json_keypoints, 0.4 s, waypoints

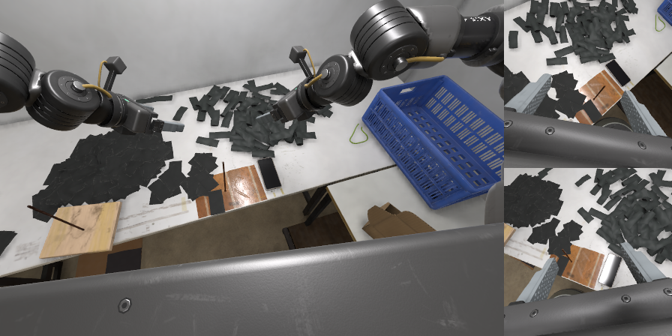R 518 -114 442, 51 43 -74, 64 -77 0, 90. L 518 173 444, 51 -43 -75, -64 -77 0, 100. Base. Camera 117 -8 827, 51 -6 -86, -12 -99 0
{"right": {"points": [456.2, -166.3, 531.0, 482.5, -72.4, 442.1, 553.2, -156.5, 442.1]}, "left": {"points": [456.8, 224.1, 534.0, 479.5, 126.7, 444.5, 556.6, 218.6, 444.5]}, "base": [0.0, 0.0, 0.000]}

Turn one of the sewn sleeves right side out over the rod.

{"right": {"points": [456.4, -166.2, 429.0, 482.7, -72.3, 340.1, 553.4, -156.5, 340.0]}, "left": {"points": [456.9, 224.5, 432.2, 479.6, 127.1, 342.8, 556.7, 219.0, 342.8]}}
